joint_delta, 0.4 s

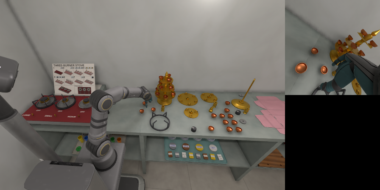R joints 30 13 -6 106 19 27 -26, 467 -252 991, -2 1 -100, 91 -40 -2, 40, tips 13 3 104, 13 75 105, 6 36 63. Torso joints 533. Base. Camera -296 -294 1678, 78 9 -61, 8 -100 -4

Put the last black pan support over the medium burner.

R541591438415499481562501t500500500i500500500m500500500
